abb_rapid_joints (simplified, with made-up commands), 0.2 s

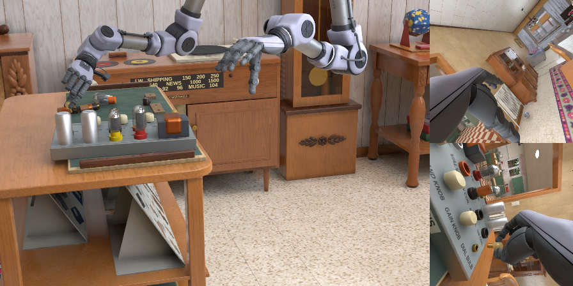R joints 8 19 95 62 -51 -91, 588 -277 120, 69 0 -72, 29 92 27, 3, tips 15 33 124, 21 59 125, 5 44 63, -12 43 56, -28 41 51. L joints -17 3 135 0 -45 0, 455 281 250, 59 4 -80, -80 5 -59, 96, tips 15 12 123, 26 -105 124, 5 -106 125, -16 -106 122, -40 -102 103. Torso joints 609. Base. Camera 1507 1339 573, -64 -70 -31, -73 68 -2
T_ROB_R: MoveAbsJ [7.9,18.5,95.3,61.6,-50.9,-91.1], v10, fine, tool0;
T_ROB_R: g_MoveTo 3.4;
T_ROB_R: Set_thumb [14.5,33.3,124.2];
T_ROB_R: Set_index [21.5,58.8,125.2];
T_ROB_R: Set_middle [5.0,44.5,63.3];
T_ROB_R: Set_ring [-11.8,43.2,56.1];
T_ROB_R: Set_little [-27.8,40.5,50.7];
T_ROB_L: MoveAbsJ [-17.2,3.4,135.2,-0.1,-44.5,-0.1], v10, fine, tool0;
T_ROB_L: g_MoveTo 96.0;
T_ROB_L: Set_thumb [15.0,12.0,123.1];
T_ROB_L: Set_index [25.9,-105.4,124.4];
T_ROB_L: Set_middle [5.0,-106.2,125.3];
T_ROB_L: Set_ring [-16.1,-106.3,121.7];
T_ROB_L: Set_little [-39.7,-102.0,103.2];
Set_torso [609.3];
Set_base [0.0,0.0,0.0];

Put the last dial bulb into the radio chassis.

T_ROB_R: MoveAbsJ [7.9,18.9,91.2,70.7,-48.1,-108.5], v200, fine, tool0;
T_ROB_R: g_MoveTo 0.0;
T_ROB_R: Set_thumb [16.8,44.0,121.1];
T_ROB_R: Set_index [20.5,48.1,121.4];
T_ROB_R: Set_middle [5.0,44.5,63.6];
T_ROB_R: Set_ring [-11.7,43.3,56.1];
T_ROB_R: Set_little [-27.6,40.6,50.6];
T_ROB_L: Set_thumb [15.0,11.9,123.1];
Set_base [-0.1,-0.1,0.0];
